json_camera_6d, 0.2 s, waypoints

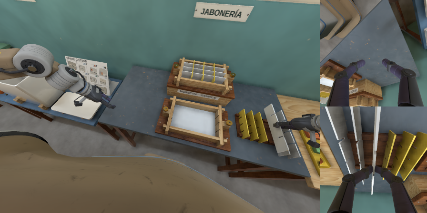R 594 100 531, 9 26 96, -97 -21 14, 0, tips 0 -7 145, 0 7 146. L -266 -21 576, 27 33 91, -64 -65 42, 40, tips 0 29 146, 0 -28 147. Base. Head 15 57. Camera 603, 0 -54 -84
{"right": {"position": [0.594, 0.100, 0.531], "rotation": [-0.236, 0.944, -0.230, -0.968, -0.207, 0.145], "gripper": 0.000, "thumb": [0.000, -0.007, 0.145], "index": [0.000, 0.007, 0.146]}, "left": {"position": [-0.266, -0.021, 0.576], "rotation": [-0.723, 0.690, -0.036, -0.638, -0.646, 0.419], "gripper": 0.040, "thumb": [0.000, 0.029, 0.146], "index": [0.000, -0.028, 0.147]}, "base": [0.000, 0.000, 0.000], "head": [0.261, 0.995]}

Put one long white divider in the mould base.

{"right": {"position": [0.554, 0.056, 0.485], "rotation": [0.006, 0.965, -0.262, -1.000, 0.006, -0.001], "gripper": 0.000, "thumb": [0.000, 0.018, 0.130], "index": [0.000, -0.031, 0.120]}, "left": {"position": [-0.265, -0.021, 0.576], "rotation": [-0.723, 0.690, -0.035, -0.638, -0.646, 0.419], "gripper": 0.041, "thumb": [0.000, 0.029, 0.146], "index": [0.000, -0.028, 0.147]}, "base": [0.000, 0.000, 0.000], "head": [0.261, 0.995]}
